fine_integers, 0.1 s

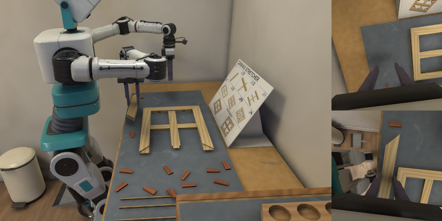R 300 30 80, 0 0 -100, 96 -28 0, 39. L 540 160 153, 0 0 -100, -23 -97 0, 58. Base. Camera 162 -1144 613, 23 86 -45, 96 -27 -3
30022,2967,7970,-25072,-18904,-90,3911,53952,16010,15263,31176,-3680,17,5811,0,0,0

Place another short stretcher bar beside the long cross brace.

30959,-1200,8662,-26390,-16929,24,0,53946,15987,15267,31175,-3685,14,5811,-26,-1,-1
